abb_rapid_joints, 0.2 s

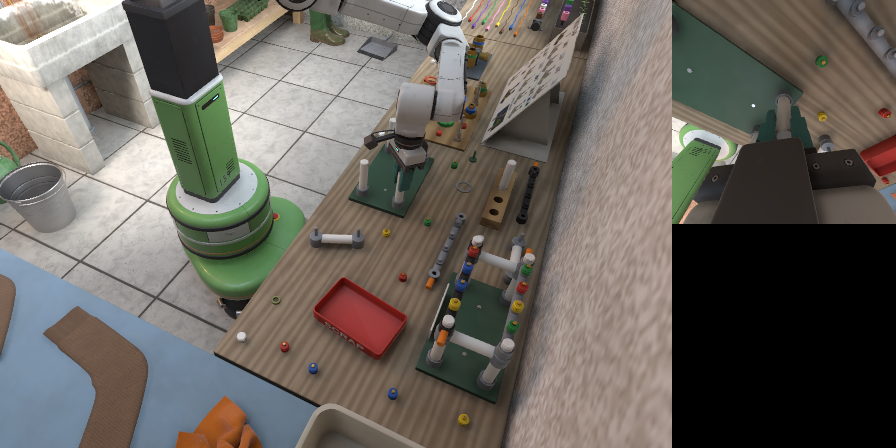R joints -36 73 99 110 -71 -88 -120, 690 -151 94, -1 0 -100, 70 -71 0, 21. Torso joints 506. Base. Camera 895 -963 837, -29 61 -74, 90 43 1
MoveAbsJ [-35.5,72.8,98.7,109.6,-71.2,-87.9,-120.5], vmax, fine, tool0;
g_MoveTo 20.6;
Set_torso [506.1];
Set_base [0.0,0.0,0.0];

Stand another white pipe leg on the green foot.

MoveAbsJ [-35.5,72.7,98.8,109.5,-71.2,-87.8,-120.4], vmax, fine, tool0;
g_MoveTo 37.0;
Set_base [0.1,0.0,0.0];
